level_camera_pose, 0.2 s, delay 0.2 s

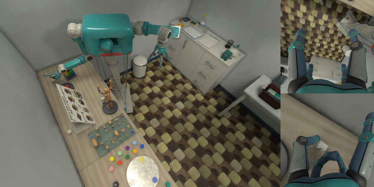R -872 1258 947, -70 69 -17, -24 0 97, 53, tips 0 -33 123, 98 0 106, 0 34 123, 17 0 79. L 183 722 778, 0 100 0, -99 0 -15, 126, tips 0 73 123, 73 0 123, 0 -73 123, -73 0 123. Base. Camera 1321, 6 84 54, 100 -7 0
R282814487430569483476500597053t500500500i500500500m500500500r500500500 L546681445500600500401500485126t500500500i500500500m500500500r500500500 B500500500

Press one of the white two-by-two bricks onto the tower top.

R282823487430570483476500597054t500501499
